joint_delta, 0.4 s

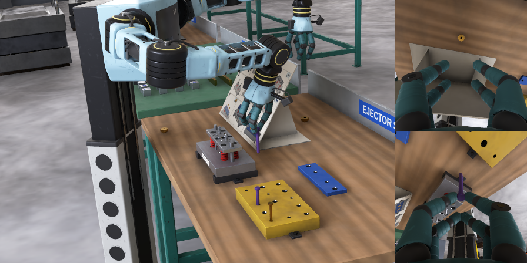R joints 80 52 -88 106 -78 92 -16, 393 -181 1003, -31 12 -94, -35 -94 0, 8, tips 19 -12 130, 19 12 131, -19 5 128, -19 -7 128. L joints 99 70 -96 98 -82 94 -22, 459 358 1071, -7 -5 -100, 65 -76 0, 36, tips 19 26 131, 19 -26 131, -19 -26 131, -19 26 131. Torso joints 777. Base. Camera 702 -1615 1521, -29 90 -34, 96 28 -8

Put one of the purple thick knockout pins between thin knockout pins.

R514306493608496563448492t500509497i500485494m500493497r500507497 L500500500501500500500499t500500501i500500500m500500500r500500500 B500500500
